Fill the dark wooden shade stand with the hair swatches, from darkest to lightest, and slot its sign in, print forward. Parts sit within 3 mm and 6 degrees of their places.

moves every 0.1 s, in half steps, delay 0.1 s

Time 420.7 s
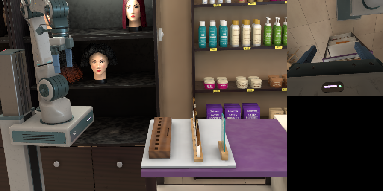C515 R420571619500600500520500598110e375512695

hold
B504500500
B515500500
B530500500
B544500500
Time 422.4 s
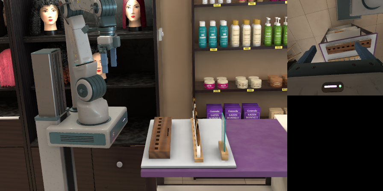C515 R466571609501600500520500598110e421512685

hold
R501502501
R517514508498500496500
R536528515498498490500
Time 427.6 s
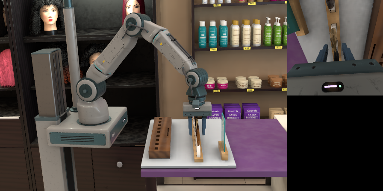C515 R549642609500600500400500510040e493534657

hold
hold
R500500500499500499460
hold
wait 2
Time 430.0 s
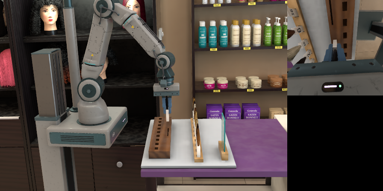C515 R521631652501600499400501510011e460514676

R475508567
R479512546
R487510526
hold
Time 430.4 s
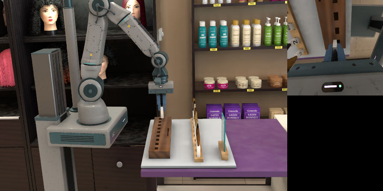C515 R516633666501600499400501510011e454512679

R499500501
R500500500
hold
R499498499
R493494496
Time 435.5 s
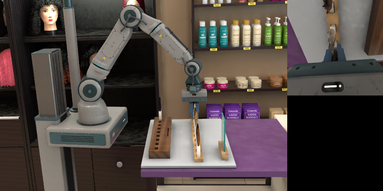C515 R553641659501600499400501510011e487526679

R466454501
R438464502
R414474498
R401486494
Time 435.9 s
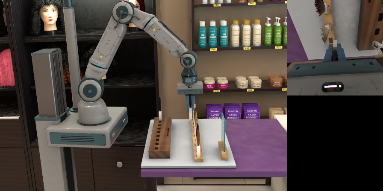C515 R547632659502600499400502510011e478521679

R396494490
R402502490
R409506491
R426510496
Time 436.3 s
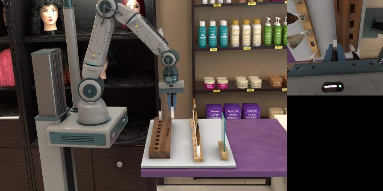C515 R526631657502600499401502510011e461514678

R446512499
R469510501
R486506500
hold
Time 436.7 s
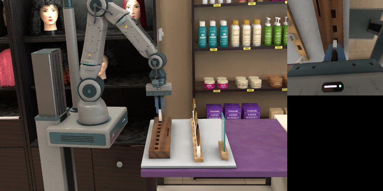C515 R514633657501600499400501510011e453512677

hold
hold
R503498497
R503496494
R501498496
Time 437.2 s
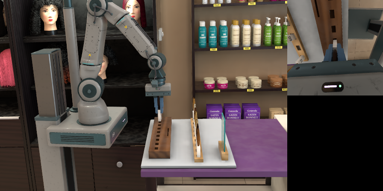C515 R513633657501600499400501510011e453512677

R499504499
R500510500
R500516500
R500520500
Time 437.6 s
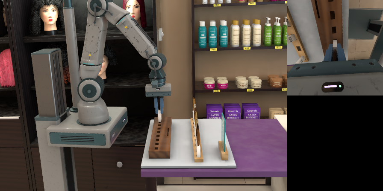C515 R513633656501600499401501510011e454513677

R500522500
R501518499
R500514500
R500508500
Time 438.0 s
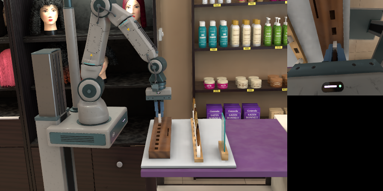C515 R514638656501600499400501510011e458513677

hold
hold
R500500500500500500533
hold
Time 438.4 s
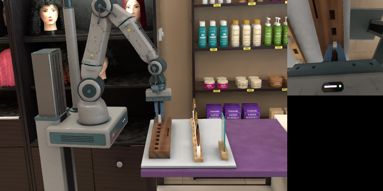C515 R514639656501600499400501510011e458514677

hold
hold
R500486500
R501460499
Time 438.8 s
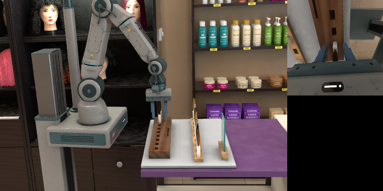C515 R513638656501600499400501510044e458514677

R500430497
R500408497
R508408483
R521424454
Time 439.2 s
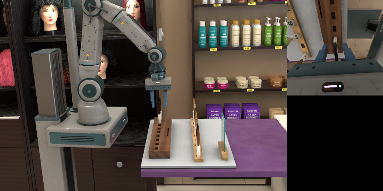C515 R514623656501600499400502510044e447512677

R533450424
R540474408
R542492403
R544500401
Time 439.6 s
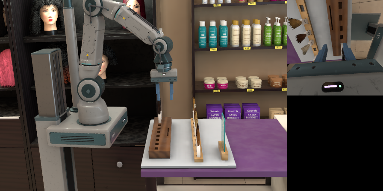C515 R521614640501600499400501510044e449512676

R544504401e581522478
R544506401
R544506401
R542508400
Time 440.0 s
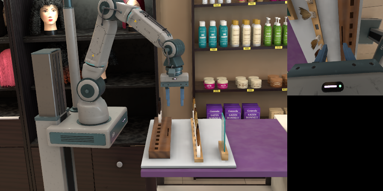C515 R530614619501600500400501510044e466516671

R542508400
R542510403
R543518405
R543528405
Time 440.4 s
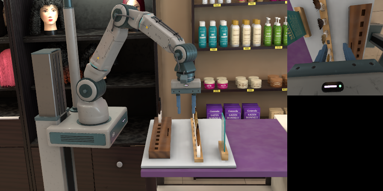C515 R539616598501600499400501510044e481525660

R535548423
R523576450e546550460
R511588477
R504584493
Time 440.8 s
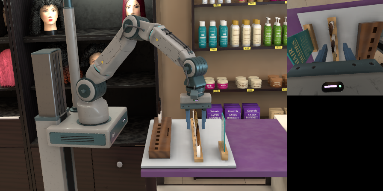C515 R545629584501600500400501510044e492536648

R500566500
R499546501
R500524500
R500510500
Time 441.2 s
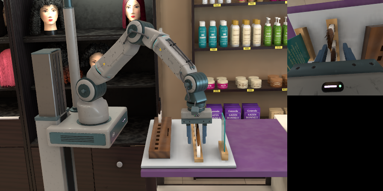C515 R546641584501600499400501510044e496541645

hold
hold
R504504504
R507508504
R507508504
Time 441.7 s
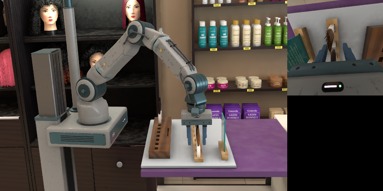C515 R546642584501600499400501510044e496542645

hold
hold
hold
R500498500500500500460
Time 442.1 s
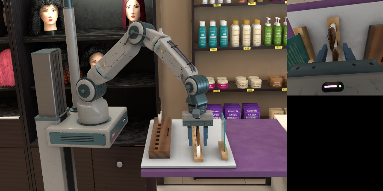C515 R547643585501600499400501510044e497542645

R500498500500500500460
R500500500500500500460
R500500500500500500489
hold
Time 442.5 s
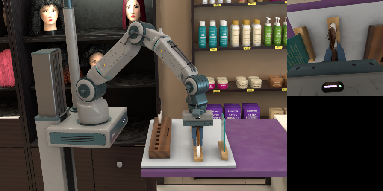C515 R547643585501600499400501510011e497542645

hold
R500488500
R500466500
R487452505
R465456514
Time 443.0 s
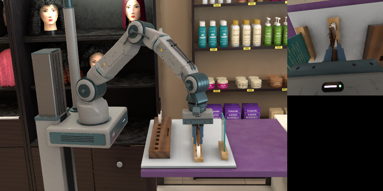C515 R547640585501600499400501510011e496541646

R446466531e460452534
R435478554e452446545
R434486573e448444552
R440492584
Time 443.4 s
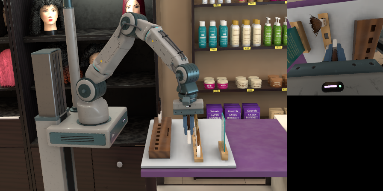C515 R537633591502600499400502510011e488532652

R449496589
R457498595
R463498597
R467500599
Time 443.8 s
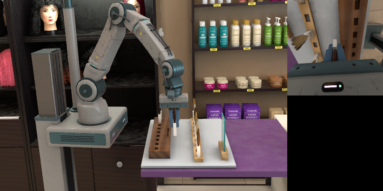C515 R526631609502600499400502510011e476522663

R472502600
R473504601
R475504597
R474506588
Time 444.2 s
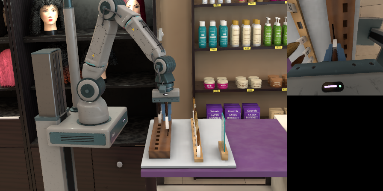C515 R520632630501600499400501510011e465516672

R477508571
R479512549
R485510527
R495506511501500499500
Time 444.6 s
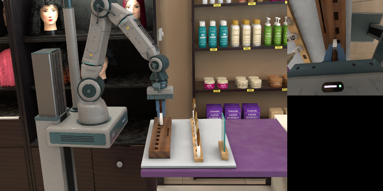C515 R514634646501600499400501510011e458513676

hold
hold
hold
R494496497
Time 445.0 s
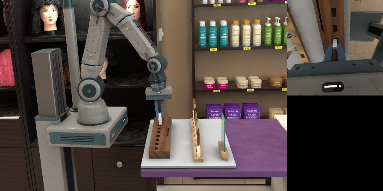C515 R514634647502600499401502510011e457513676

R493494496
R493496496
R499502499
R500510500
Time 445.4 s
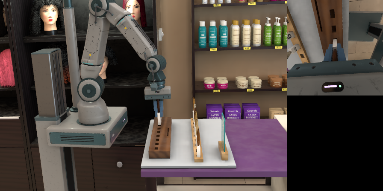C515 R512634646502600499401502510011e456513676

R500516500
R500520500
R501522499
R500518500
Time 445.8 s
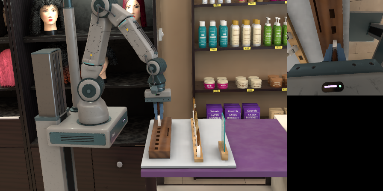C515 R513637646502600499401502510011e458514675

R500514500
hold
hold
R500504500500502500533
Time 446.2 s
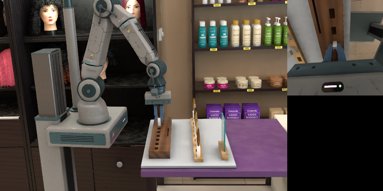C515 R513639646502600499401502510011e461514675

hold
R500504500500500500500
R500500500
R500494500
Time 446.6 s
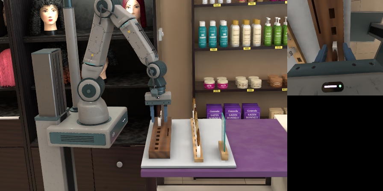C515 R513640646502600499401502510044e461514675

R500472500
R500444500
R500418500
R504404498
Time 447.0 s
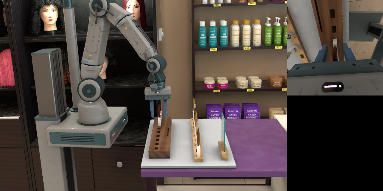C515 R513632646502600499401502510044e456513675

R525410491
R549426483
R577458474
R595488469
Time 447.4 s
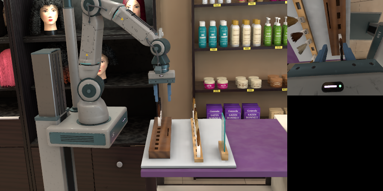C515 R520614644502600499401502510044e448511676

R602508467e608526500
R601516466
R597526468
R587544469
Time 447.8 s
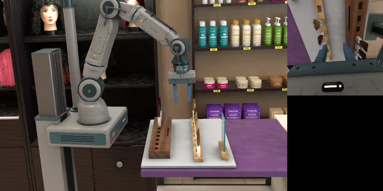C515 R540616637501600500401501510044e468516676

R560570480
R529590489
R508592497
R500580500
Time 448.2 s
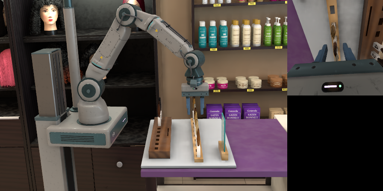C515 R551631634501600500401501510044e485525672

R500556500
R499534499
R499516501
R499506501
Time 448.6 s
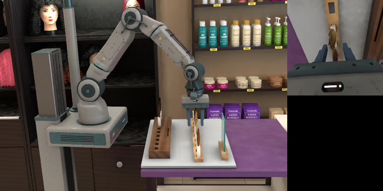C515 R551642634502600500401502510044e491529670

R500500500
hold
hold
hold
R500500500499500501460
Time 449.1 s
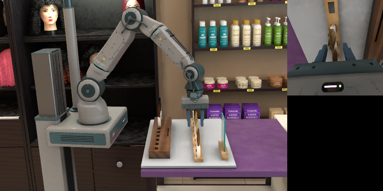C515 R551642634502600499401502510044e491529670

R500500500499500501460
R500500500500500500474
hold
R500488500
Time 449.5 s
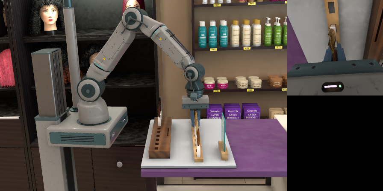C515 R551642634501600499401501510011e491529671

R500464500
R487452502
R463456504
R438468507e445468514
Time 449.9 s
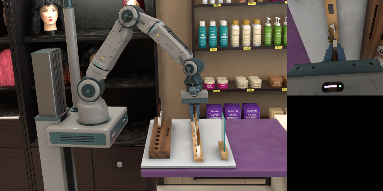C515 R549635634502600499401502510011e487527671

R415476508e434464515
R403484507
R400490504
R403498504501500501500
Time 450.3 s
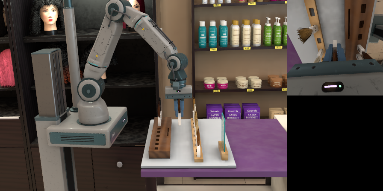C515 R532631635502600499401502510011e474519674

R410504503
R426510502
R449512501
R470512502
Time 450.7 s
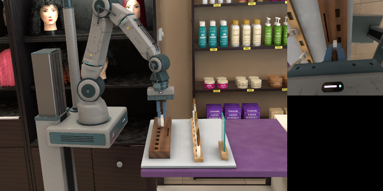C515 R514632636502600499401502510011e460514674

hold
hold
hold
hold
R500498494
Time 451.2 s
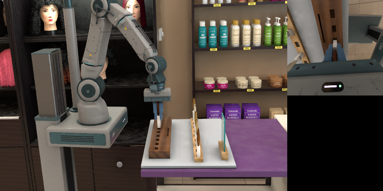C515 R512633636501600499401501510011e459514673

R500496492
R500498494
R501504499
R500512500499500501500
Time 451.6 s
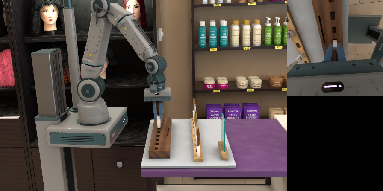C515 R512632635501600499401501510011e459514673

R500516500
R500520500
R500520500
R500518500
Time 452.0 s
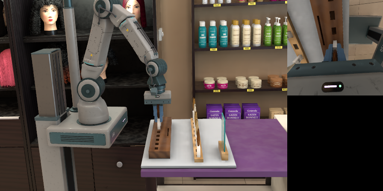C515 R512636635501600499401501510011e461515673

R500514500
R500508500
hold
hold
